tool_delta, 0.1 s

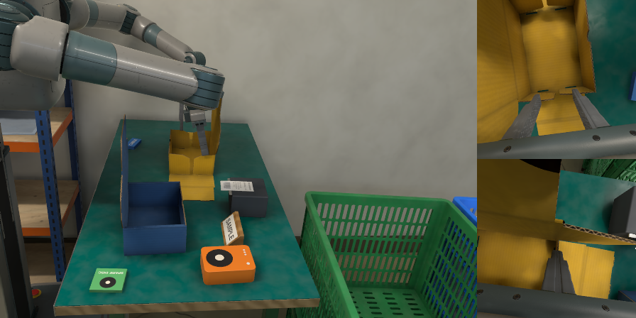R -65 600 1309, 22 98 2, 13 0 -99, 0. L -134 601 1529, 2 99 -14, -99 0 -13, 66. Base. Camera 695, 4 43 90, 100 -9 0

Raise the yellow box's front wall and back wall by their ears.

R501500504500500500500 L512500509500500500505 B500500500
